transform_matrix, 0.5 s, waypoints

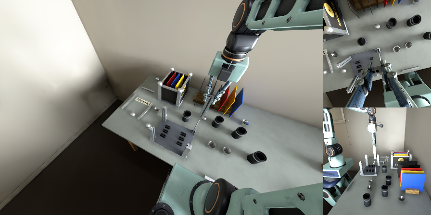R 374 132 351, 1 0 -100, 0 -100 0, 24. Base. Head 28 52. Camera -13 170 698, 54 29 -79, 47 -88 0
matrix: 1.000 0.002 0.009 0.374 0.002 -1.000 0.002 0.132 0.009 -0.002 -1.000 0.351; gripper: 0.024
base: 0.000 0.000 0.000
head: 0.488 0.908

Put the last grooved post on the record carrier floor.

matrix: 1.000 0.002 0.006 0.362 0.002 -1.000 -0.010 0.133 0.006 0.010 -1.000 0.224; gripper: 0.001
